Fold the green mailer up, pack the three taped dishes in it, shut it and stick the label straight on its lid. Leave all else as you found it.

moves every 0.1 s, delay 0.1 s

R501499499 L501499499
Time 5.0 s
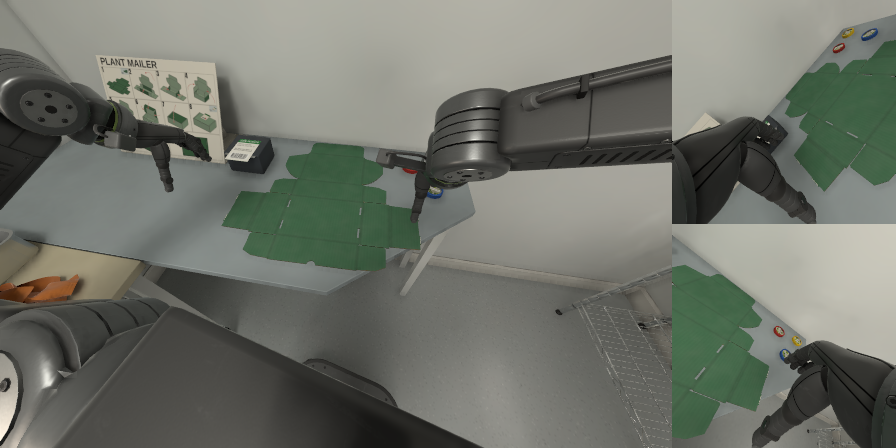C552 R539569326500600500536500593081t513490603i518589604m503590605r489590602l476588586e590498266 L427566342500600500464500407081t513510603i518411604m503410605r489410602l476412586e377554268 E521552

R501497499 L501497499
R500492499e500493501 L501492499e500493500
R500485498e500485501 L500484498e500485500
R500477498e500477501 L500476498e500477500
R501469498e500472499 L500469498e500472501
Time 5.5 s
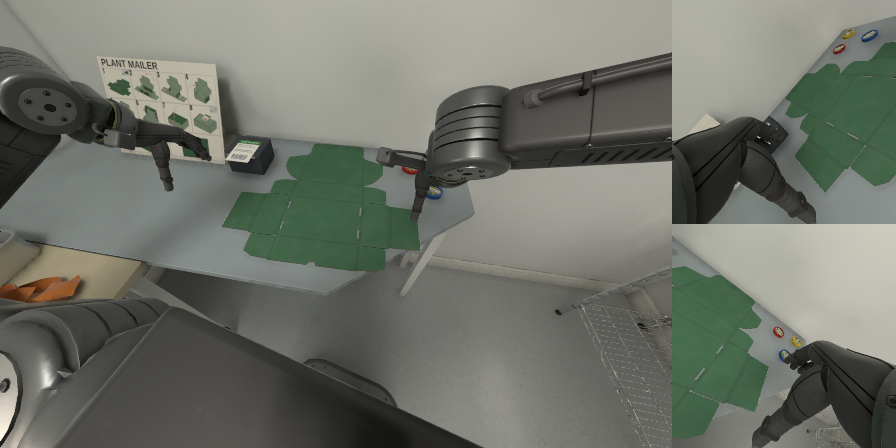C552 R539569326500600500536500593081t513490603i518589604m503590605r489590602l476588586e590497265 L427566342500600500464500407081t513510603i518411604m503410605r489410602l476412586e377553268 E521552

R501466499e500470498 L501465499e500470503
R501467499e500471499 L501467499e500470503
R501469499e500472500 L501469499e500471502
R501471499e500472500 L500471499e500472500
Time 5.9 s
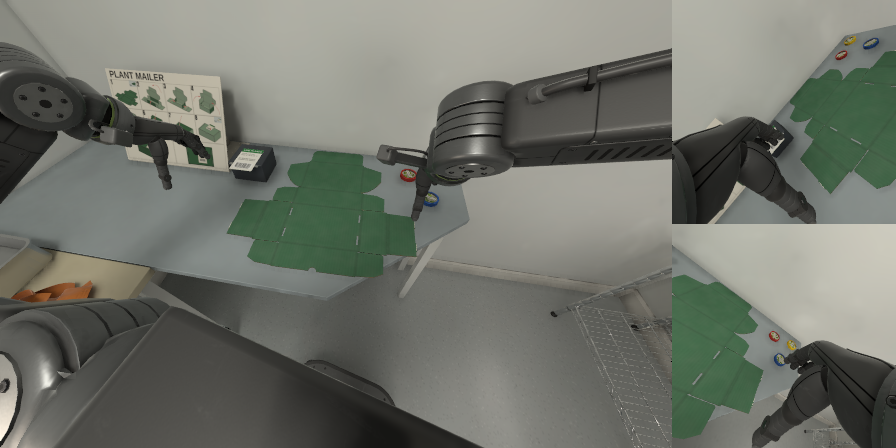C552 R539568326500600500536500593081t513490603i518589604m503590605r489590602l476588586e590497265 L427564342500600500463500407081t513510603i518411604m503410605r489410602l476412586e377554269 E521552

R501471499e500472501 L500471498e500472500
R500471498e499471501 L500470498e500471500
R500470498e499471501 L501470498e500471500
R500471498e499471501 L501471499e500471500
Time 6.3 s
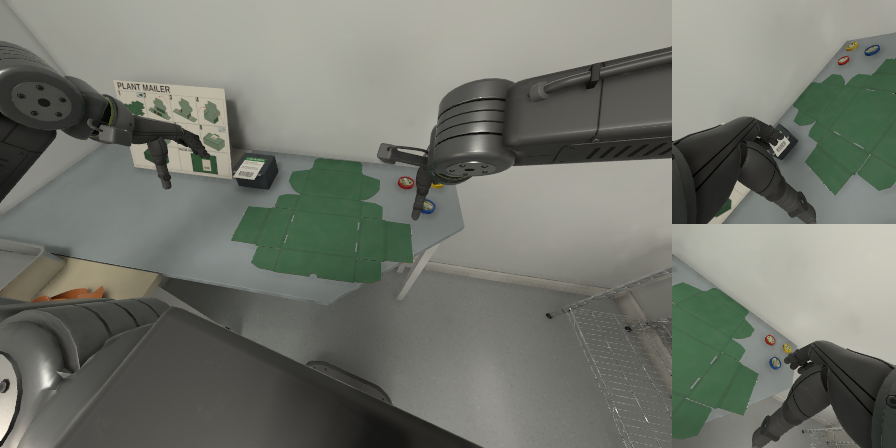C552 R539567326500600500536500593081t513490603i518589604m503590605r489590602l476588586e590496265 L427564342500600500464500407081t513510603i518411604m503410605r489410602l476412586e377553268 E521552

R501471499e500471501 L501471499e500471500
R501472499e500471501 L501472499e500471499
R501476499e499473503 L501476498e500472497
R501483498e499480503 L501482498e500478497
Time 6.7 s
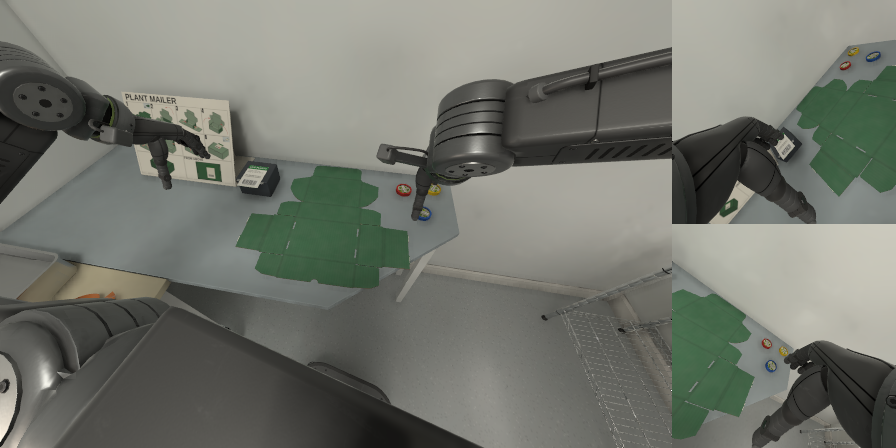C552 R539568326500600500536500593081t513490603i518589604m503590605r489590602l476588586e590496265 L427564342500600500463500407081t513510603i518411604m503410605r489410602l476412586e377553268 E521552

hold
hold
hold
hold
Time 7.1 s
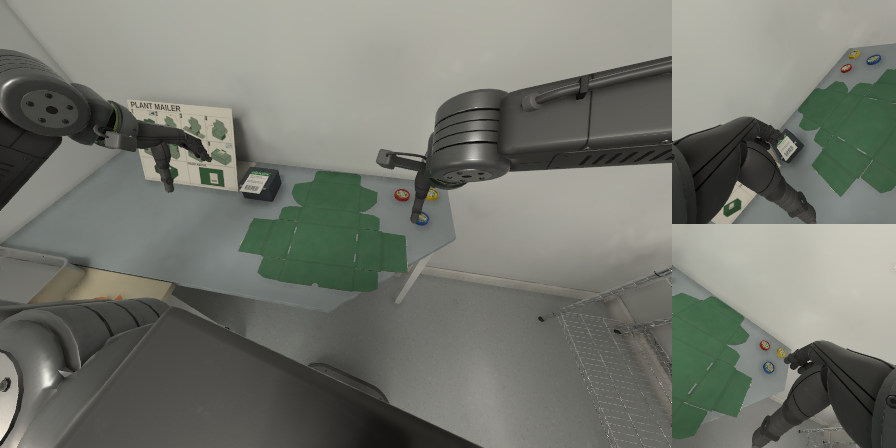C552 R539569326500600500536500593081t513490603i518589604m503590605r489590602l476588586e590498266 L427566342500600500464500407081t513510603i518411604m503410605r489410602l476412586e377554268 E521552

hold
B503507508
B510520522
L497501501 B516533537
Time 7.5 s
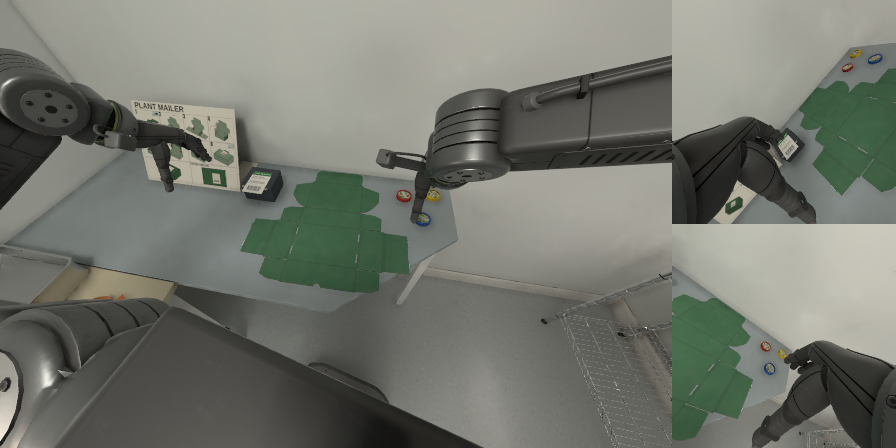C551 R538569327499600500536500593081t513490603i518589604m503590605r489590602l476588586e588498268 L427565343499600500464500407081t513510603i518411604m503410605r489410602l476412586e375554270 E521552

B520542547
B521546551
B520543548
B516535539
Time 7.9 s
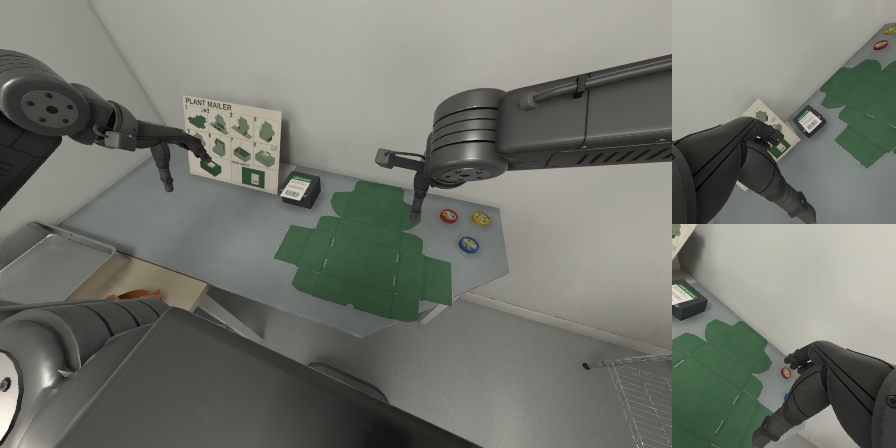C552 R539570326500600499536501593081t513490603i518589604m503590605r489590602l476588586e591498264 L428567342500600499464499407081t513510603i518411604m503410605r489410602l476412586e378554266 E521552

B510522525
hold
hold
hold
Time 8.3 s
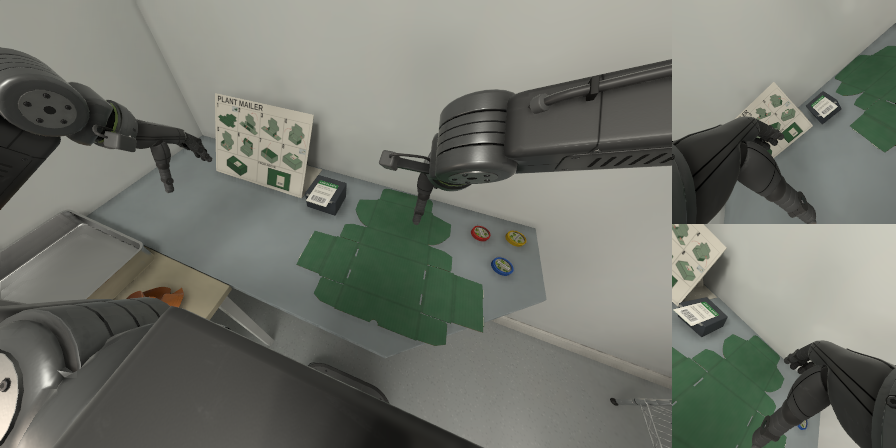C552 R540569325500600500536500593081t513490603i518589604m503590605r489590602l476588586e593498264 L429566341500600500464500407081t513510603i518411604m503410605r489410602l476412586e378554266 E521552

hold
hold
hold
hold
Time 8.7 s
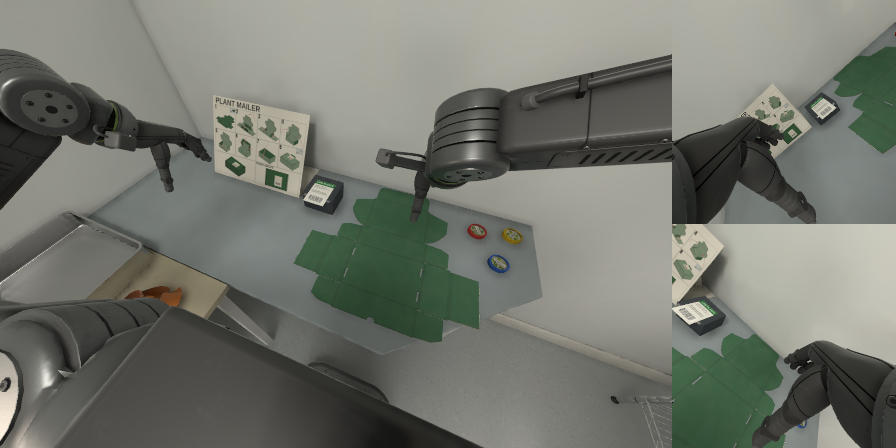C552 R539569326500600500536500593081t513490603i518589604m503590605r489590602l476588586e591498265 L427566342500600500463500407081t513510603i518411604m503410605r489410602l476412586e377554267 E521552

R502499497
hold
hold
hold
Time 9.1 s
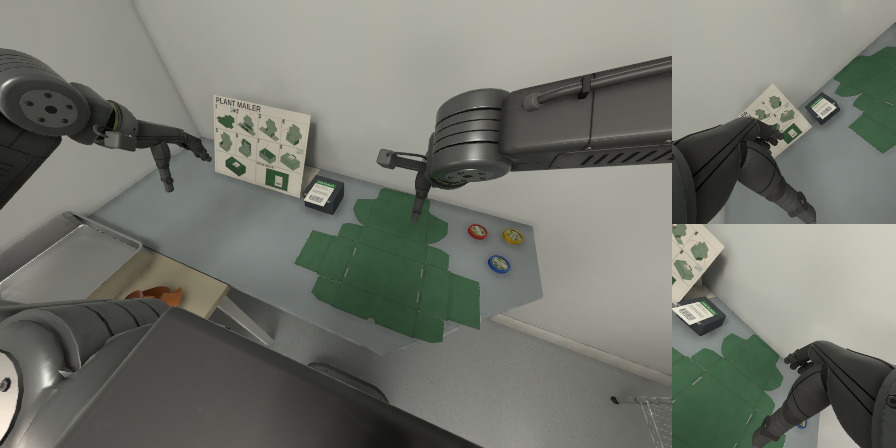C552 R539569326500600500536500593081t513490603i518589604m503590605r489590602l476588586e590498266 L427566342500600500464500407081t513510603i518411604m503410605r489410602l476412586e377554268 E521552

hold
hold
hold
E488502
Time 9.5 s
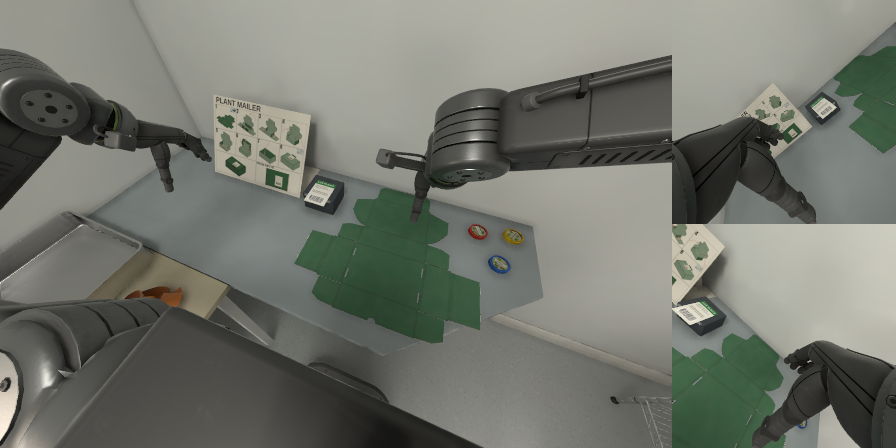C552 R539569326500600500536500593081t513490603i518589604m503590605r489590602l476588586e590498265 L427566342500600500464500407081t513510603i518411604m503410605r489410602l476412586e377554267 E521552

E463507
E436512
E422515
E432513
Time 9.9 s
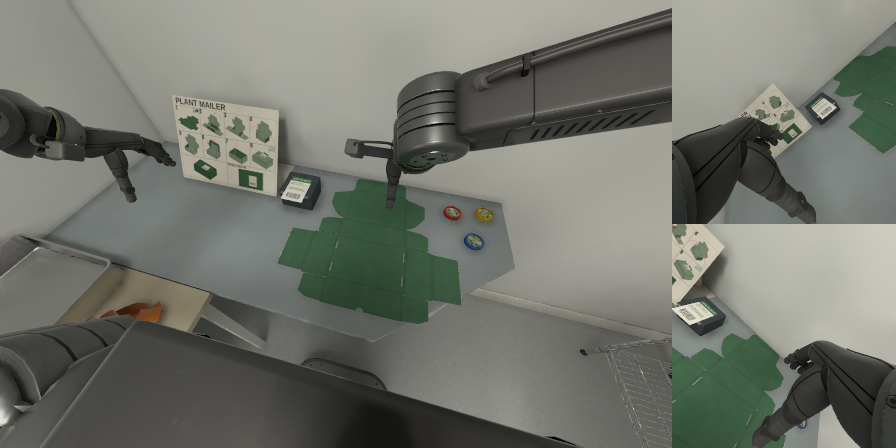C554 R518569333500600500515500599081t513490603i518589604m503590605r489590602l476588586e582497285 L406565325500600500484500401081t513510603i518411604m503410605r489410602l476412586e373554241 E508554

hold
hold
hold
hold
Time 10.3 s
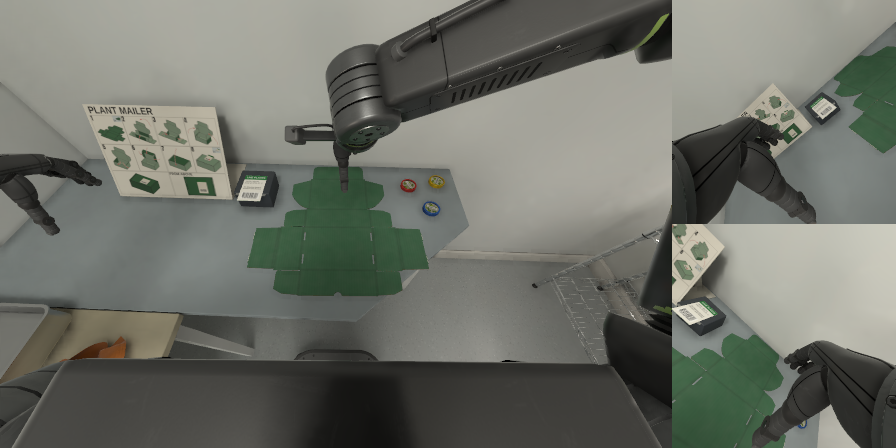C556 R504568336500600500501500600081t513490603i518589604m503590605r489590602l476588586e574497297 L394565311500600500499500400081t513510603i518411604m503410605r489410602l476412586e373553223 E500556

hold
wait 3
Li499500500m500511500r500504501
Li497500500m500533492r500524499l501513505
Li496500500m501547473r501550481l504539502
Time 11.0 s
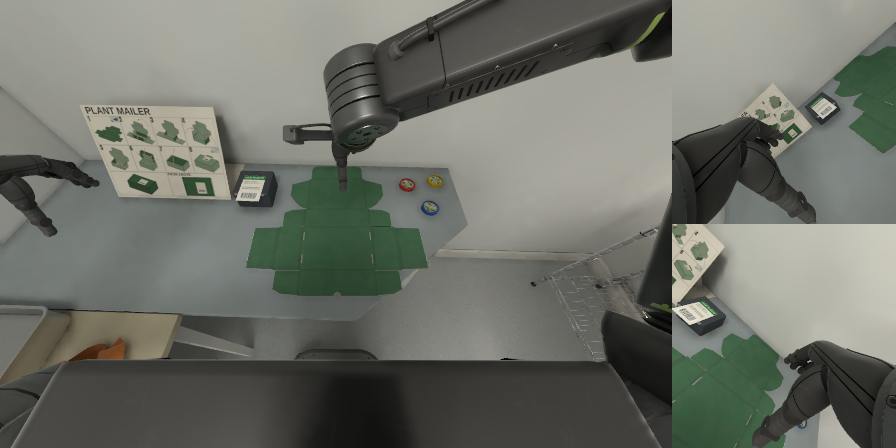C556 R504568336500600500501500600081t513490603i518589604m503590605r489590602l476588586e573497297 L394565311500600500499500400080t513510603i517411604m503425604r489418603l477415587e373553223 E500556

Li496500500m502539461r502549460l506553481
Lm502519467r502529457l505539461
Lr501507472l502515466
Lm500501494l500500481
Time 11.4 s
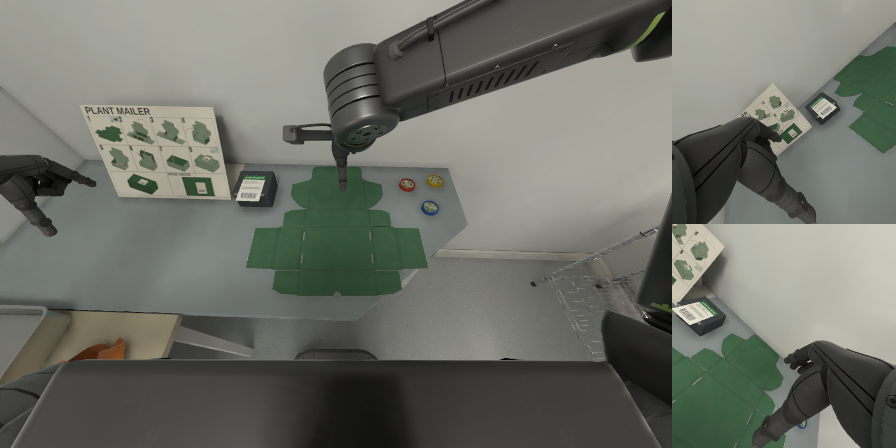C556 R504568336500600500501500600081t513490603i518589604m503590605r489590602l476588586e573497297 L394565311500600500499500400060t513511603i513412604m505463564r491466559l482468556e373553223 E500556

Ll500500496
Ll500500498
L500502499500499500500l500500499
L497508499499498501500
L494516498498496501500l501500499e502507498
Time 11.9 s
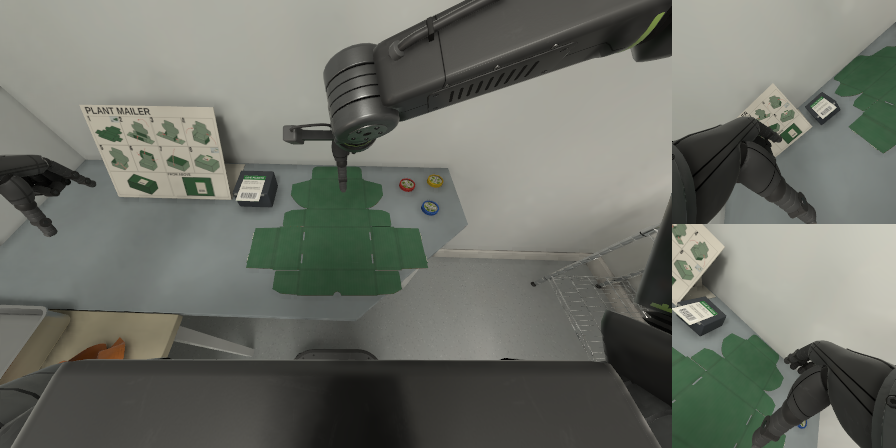C556 R504568336500600500501500600081t513490603i518589604m503590605r489590602l476588586e573497297 L394565311500600500499500400060t513511603i513412604m505463563r491466556l482467551e373553223 E500556

L490525497497494501500e503511497
L488534496496492502500e504515495
L487543495495490502500e505519493
L488552494494490503500e506522492
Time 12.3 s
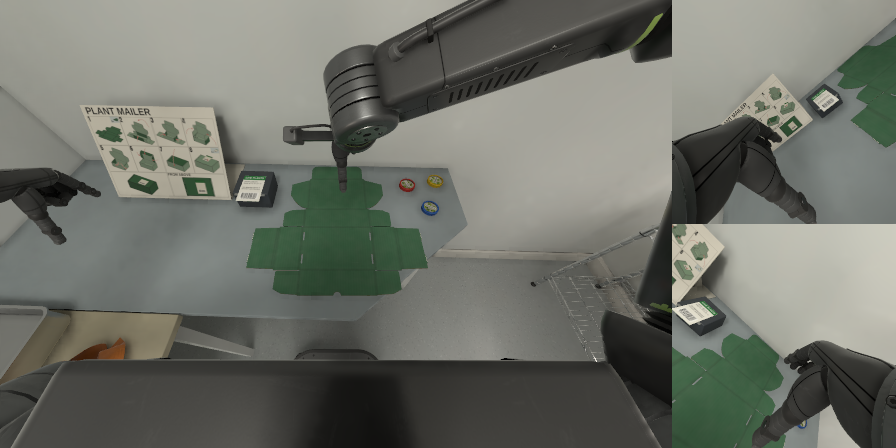C556 R504568336500600500501500600081t513490603i518589604m503590605r489590602l476588586e573497297 L390574310499600496506496400060t513511603i513412604m505463563r491466556l482467550e374558221 E500556

L490560492493489503500e508527493
L495567491493490503500e510531493
L502573490493491503500e513536494
L512578490493493503500e515539496
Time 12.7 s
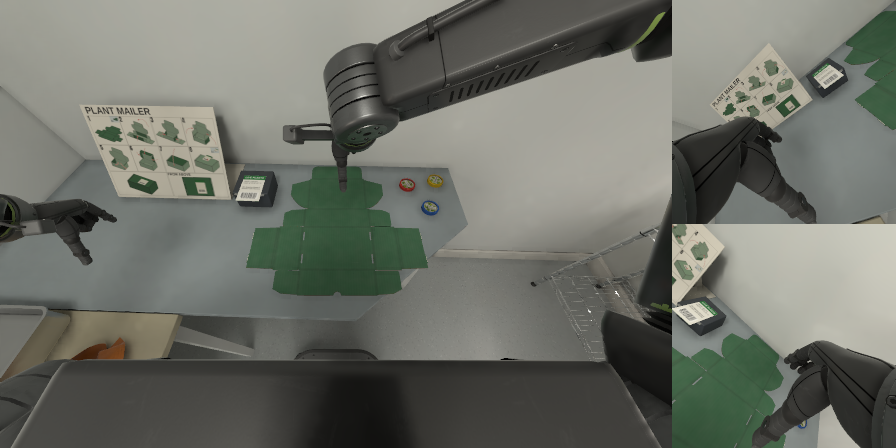C556 R504568336500600500501500600081t513490603i518589604m503590605r489590602l476588586e573497297 L387590308497599489517490402060t513511603i513412604m505463563r491466556l482467550e376564219 E500556

L524580490494495503500e518542498
L537579491495498503500e521544500
L550576493497501502500e524546503
L563570496499505501500e527547506
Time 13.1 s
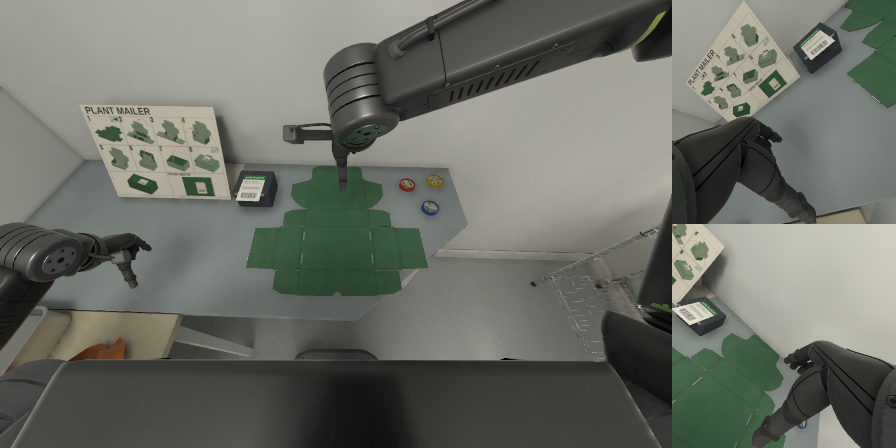C556 R504568336500600500501500600081t513490603i518589604m503590605r489590602l476588586e573497297 L393619305494598481524483404060t513511603i513412604m505463563r491466556l482467550e383580218 E500556

L576563498501508500500e529546510
L586553501503510500500e530545513
L595542502506512499500e531542516
L600530502509514498500e532539518
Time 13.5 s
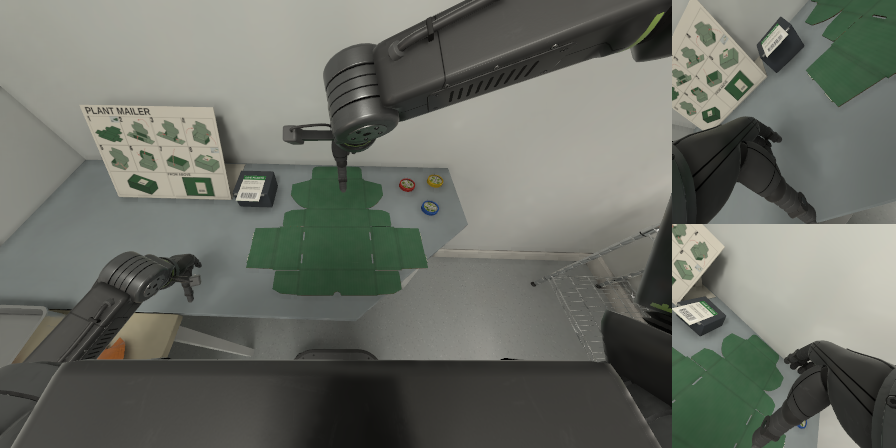C556 R504568336500600500501500600081t513490603i518589604m503590605r489590602l476588586e573497297 L416639305492598482517484403060t513511603i513412604m505463563r491466556l482467550e393595222 E500556

L603519502511516496500e532535519
L602508500513517495500e531531520
L598499498514517494500e529527520
L592491495514516494500e527523520
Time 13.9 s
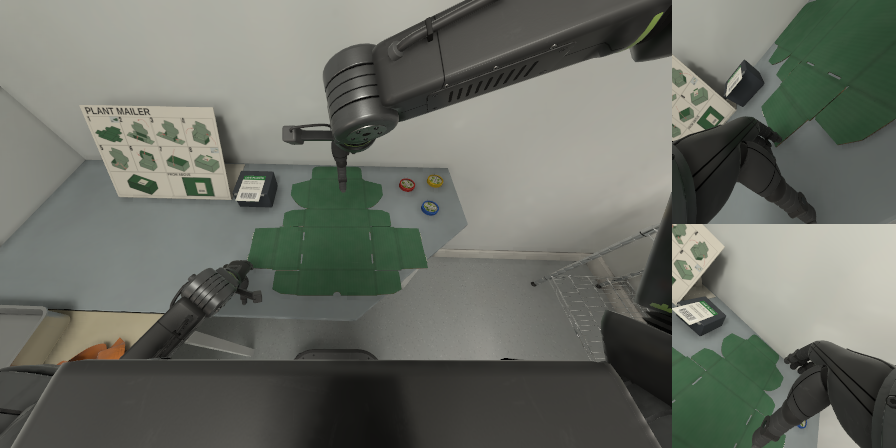C556 R503568336500600500501500600081t513490603i518589604m503590605r489590602l476588586e573497297 L448645306493600495500495400060t513511603i513412604m505463563r491466556l482467550e403606228 E500556

L584486493514515494500e524519520
L574483491513514494500e521515518
L563483490512512494500e518512516
L551484490510510495500e514509513
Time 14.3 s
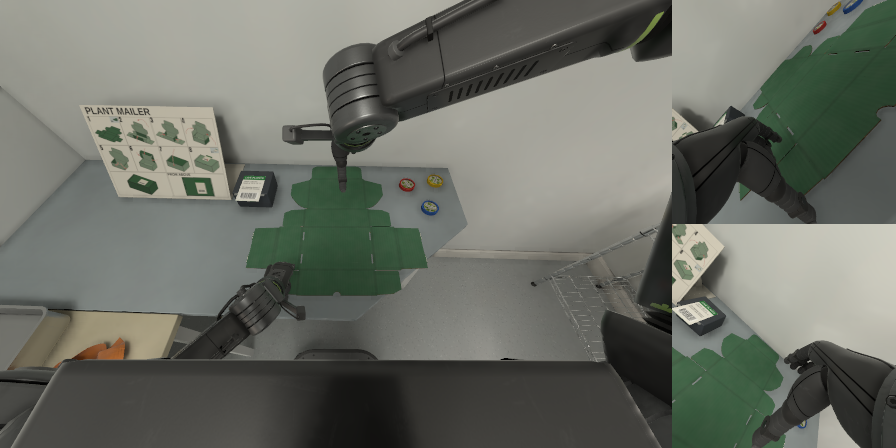C556 R503568336500600500501500600081t513490603i518589604m503590605r489590602l476588586e573497297 L471642305498600509486509401060t513511603i513412604m505463563r491466556l482467550e409611233 E500556

L539486491508508496500e511507511
L526489493506506497500e507504508
L515494495
L507497497
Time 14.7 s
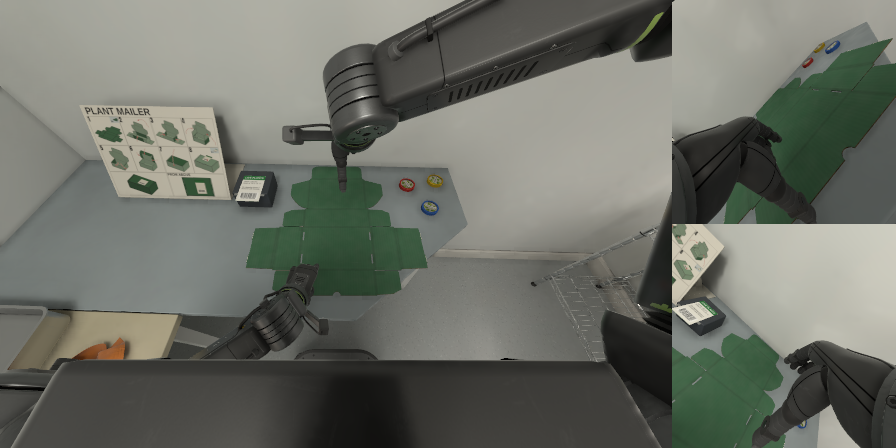C556 R503568336500600500501500600081t513490603i518589604m503590605r489590602l476588586e573497297 L486637303504598520477520405060t513511603i513412604m505463563r491466556l482467550e413613237 E500556

hold
L501499499
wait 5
L501499498
hold
hold
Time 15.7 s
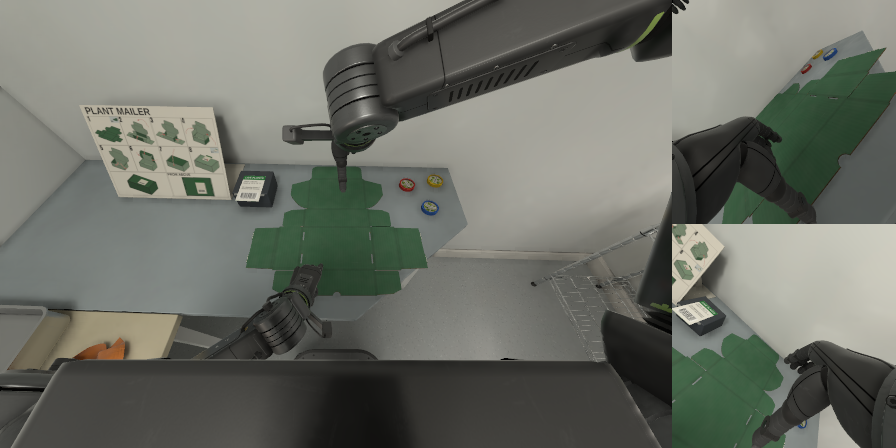C556 R503568336500600500501500600081t513490603i518589604m503590605r489590602l476588586e573497297 L487636303505598520476521405060t513511603i513412604m505463563r491466556l482467550e413614237 E500556

hold
R501507500500496500500 L500500499
R502516501500492500500
R504529503500485500500
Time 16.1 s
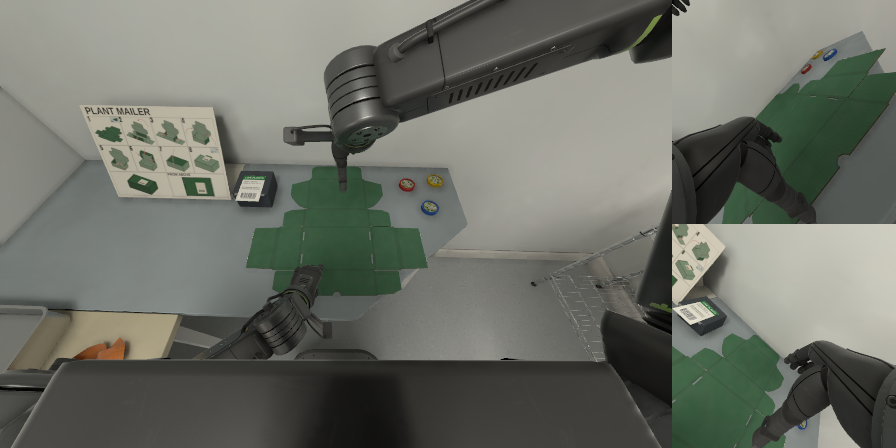C556 R504570336500600500497500600081t513490603i518589604m503590605r489590602l476588586e574498298 L487636302505598520476521405060t513511603i513412604m505463563r491466556l482467550e414614237 E500556

R505539505500480500500
R506546506500477500500e516530514
R506548506500475500500e516531513
R506549506500475501500e516532512
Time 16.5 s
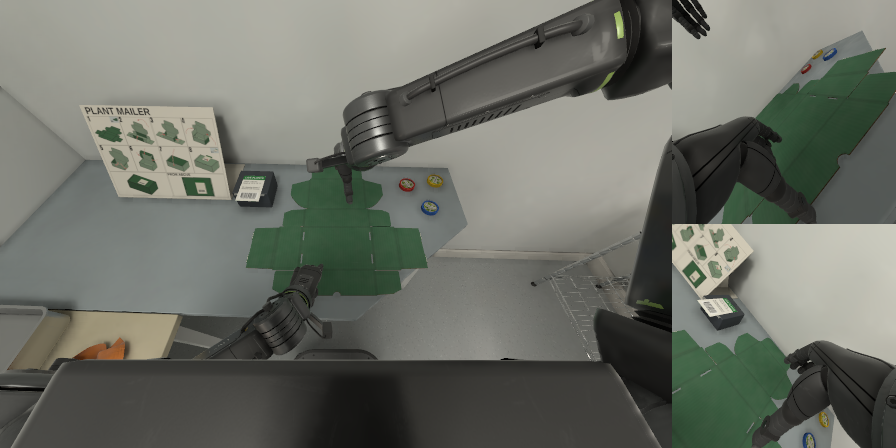C556 R505581338501600500478501598081t513490603i518589604m503590605r489590602l476588586e577504301 L487636302505598520476521405060t513511603i513412604m505463563r491466556l482467550e413614237 E500556

R506550506500475501500e515533511
R506550506501475501500
R506550506501474500500e515538510
R507550506501474500500e515542509
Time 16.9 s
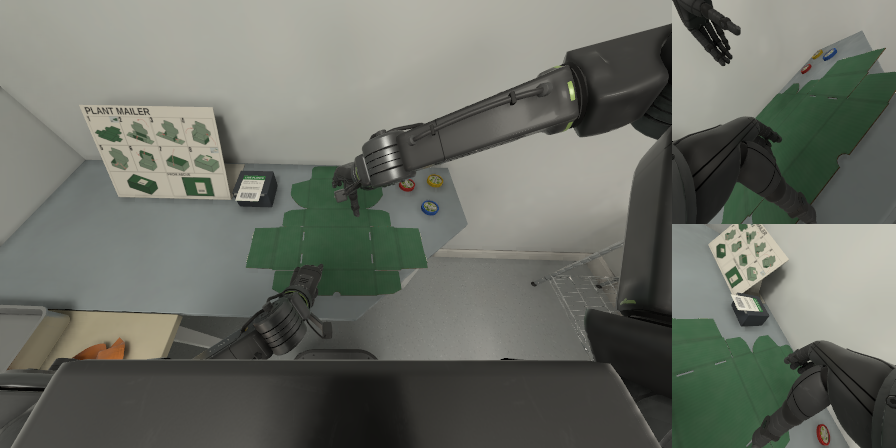C556 R507599340500600500449500586081t513490603i518589604m503590605r489590602l476588586e583517305 L487636302505598520476521405060t513511603i513412604m505463563r491466556l482467550e414614237 E500556

R506550506500474500500e514544508
R507550507500475500500e511546507
R506549507500475500500e507542506
R506549507501475501500e501537506
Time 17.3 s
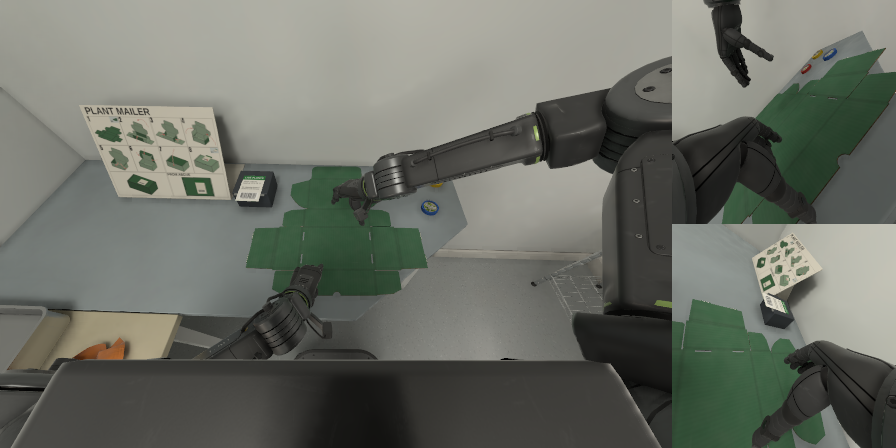C556 R508613342501600499429501570081t513490603i518589604m503590605r489590602l476588586e585528307 L487636302505598520476521405060t513511603i513412604m505463563r491466556l482467550e413614237 E500556

R506550507501475501500e494531507
R505550506501478501500e489529508
R504550505501481500500e483528509 L500501499t500497501i500503501
R502551504501487500500e487536506 L500508500t500492501i500508499
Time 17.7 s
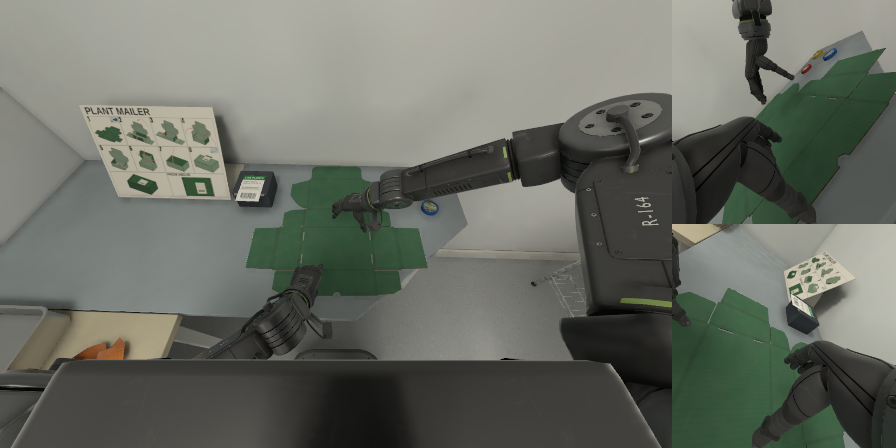C556 R510632345500600499412500547081t513490603i518589604m503590605r489590602l476588586e583541310 L487637302505598520476521405059t513510603i513413605m505463563r491466556l482467550e413614237 E500556

R502551502501492500500e491543503 L500517501t500490498i500512493
R501544501e498544498 L500524502t500488492i500512488
R501536500e500539496 L500526502t500489487i500508488
R501526499e501532495 L500528502t500493490i500503494
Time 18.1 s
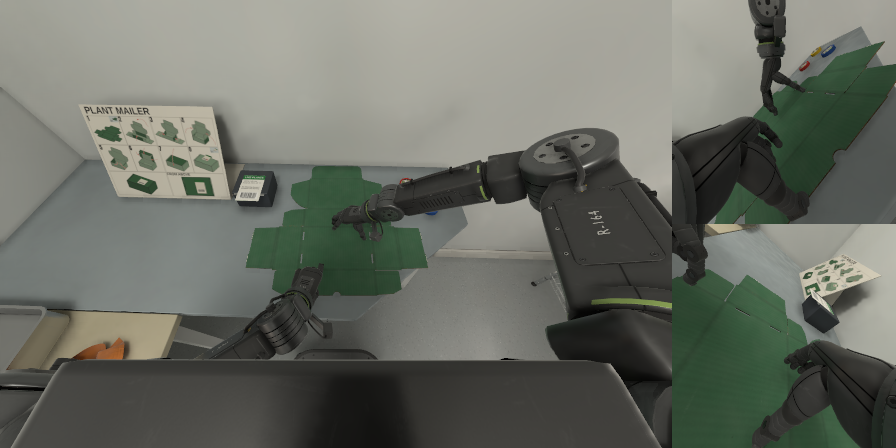C556 R510645345500600499409500541081t513490603i518589604m503590605r489590602l476588586e581550311 L487641303505598520476521405039t513497600i513428596m505463563r491466556l482467550e413613236 E500556

R501520499e501525495 L500527502i500501497
R500515499e500521496 L500519501t499499500i500502499r500500499
R500513499e499517497 L500511500t500495500i501506498m500500498r500500498l500500498
R501511499e499512498 Lt500499499i500499500m500500499r500500499l500500499
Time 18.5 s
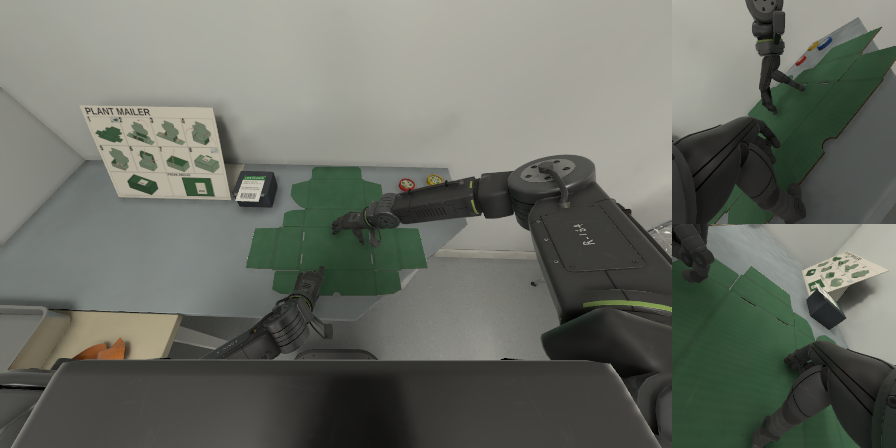C556 R510651346499600501409499541081t513490603i518589604m504589604r489590602l476588586e582560310 L487650304505598520476521405031t513491593i513432591m505463562r491466555l482467550e413613236 E500556

Lt500500498i500498500
Lm500500501r500500501l500500501
Rm499501502
hold
hold
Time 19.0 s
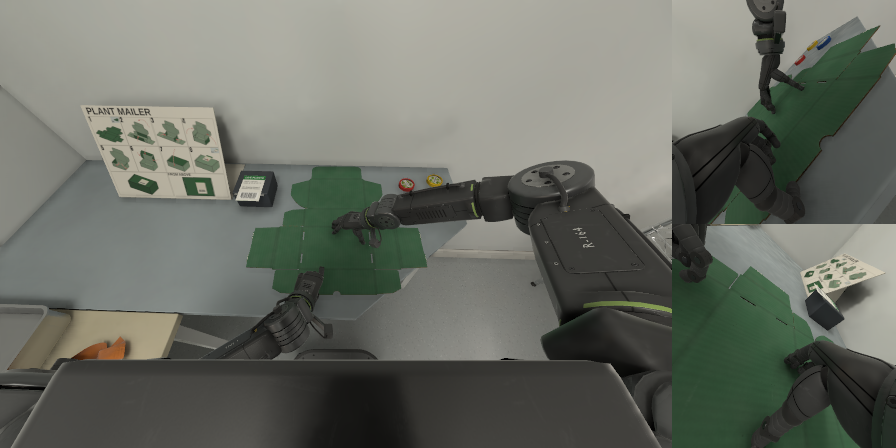C556 R510651347498600502409497541081t513489603i518589604m504589604r489590602l476588586e583561310 L487650305505598520476521405032t513491591i513430591m505463562r491466555l482467550e413614237 E500556

Rm498501503
hold
L499500503
R500510498t500501500m498502502
hold
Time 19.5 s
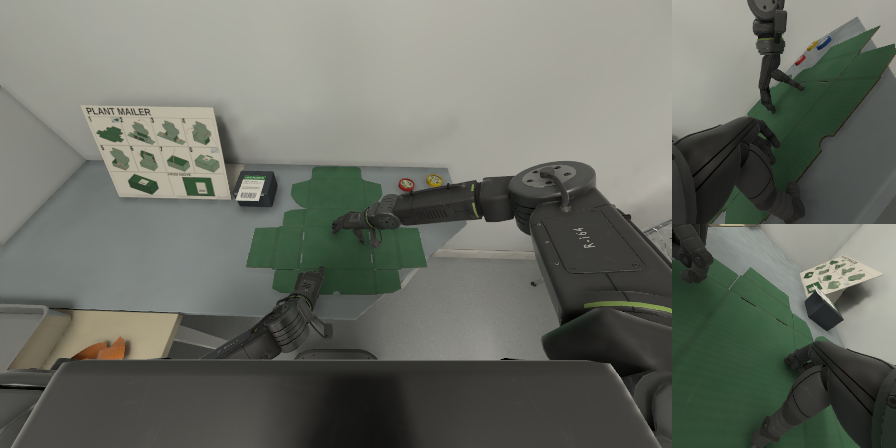C556 R510651347497600502409497541081t513489603i518589604m504589605r489590602l476588586e583561310 L487650305505598520476521405032t513491591i513430591m505463562r491466555l482467550e413614237 E500556

Rt500502501
hold
R500510499
Rm498503501
L500501501
L501508502
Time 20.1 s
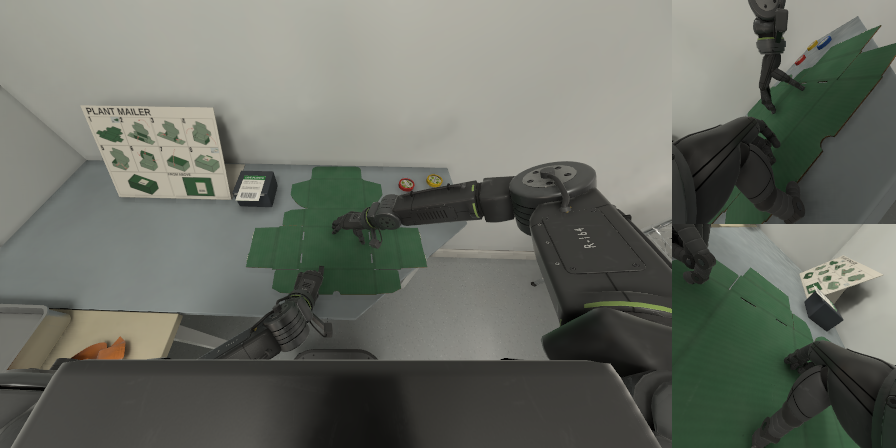C556 R510651347497600502409496541081t513489603i518589604m504589605r489590602l476588586e583561310 L487650305505598520476521405032t513491591i513430591m505463562r491466555l482467550e413614237 E500556

L502513503
L502513508
L501507512
Rm498503501 L500496511502500499500
